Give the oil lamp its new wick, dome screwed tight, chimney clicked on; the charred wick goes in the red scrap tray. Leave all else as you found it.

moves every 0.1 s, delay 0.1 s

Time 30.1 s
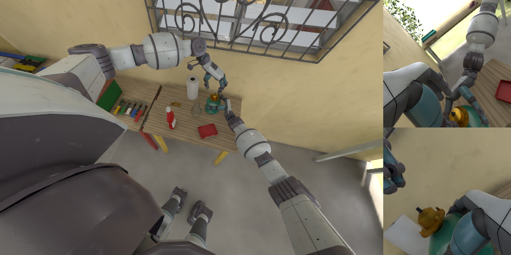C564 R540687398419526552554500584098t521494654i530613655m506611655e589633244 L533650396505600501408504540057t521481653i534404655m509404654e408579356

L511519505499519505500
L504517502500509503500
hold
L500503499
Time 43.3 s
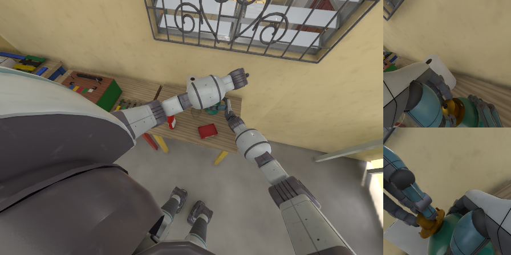C564 R540687398419526552554500584099t521491653i529612655m506609655e589633244 L537668397500600500570500429029t521467653i533417654m509418654e452627330

L508498500500495499500e501478523
L514497498500497498500e497456543
L507499499499495499500e492435557
L493503501498493501500t504489497i499509497m500510496e490439549
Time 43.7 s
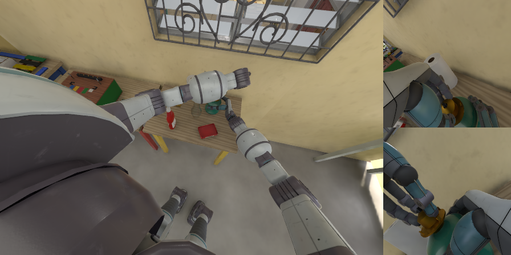C564 R541687398419526553555500584099t523491653i529612655m506609655e590633245 L540667397501600502575501434029t520465652i533416655m509416654e452618340

L490504502e494465526
L495501501498497500500e497488509
hold
Lt501486497i499507499m500507498
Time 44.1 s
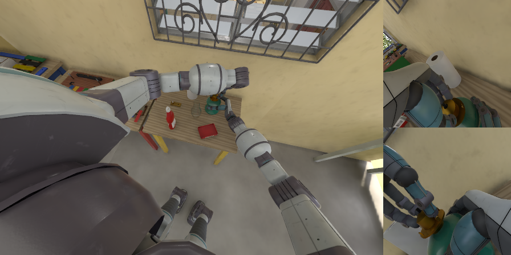C564 R540687398419526552554500584099t521491653i529612655m506610655e589633244 L537668397500600500579500439029t522468653i533418654m509418653e450602352

Lt501489498i499505499m500505499
L500500500500501500500t500496499i500502499m500502499
L500501500500503500500t500501500i500500499m500500499
hold
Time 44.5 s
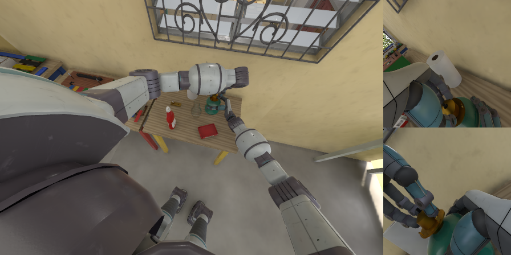C564 R540687398419526552554500584099t521491653i529612655m506609655e589633244 L537667396500600500579500438030t522468653i534417654m509418654e449602352

L501500501500502500500t500501500i500499500m500499500
L501500500500504500500t500501500
L500500500500508500500t500503500i500498500m500498500
L500501500500519500500t500507500i500493500m500492500
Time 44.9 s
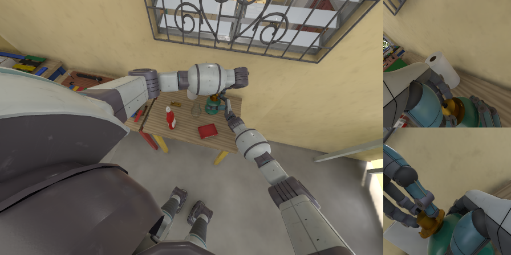C564 R540687398419526553555500584099t521491653i529612655m506609655e589633244 L537668396500600500574500433034t522470653i534414654m509416653e447601352

L500500500500531500500t500509501i500490501m500488501e470485507
L499500501500543499500i500493501
L499499501500551499500m500496501e449474508
L499501500500555499500
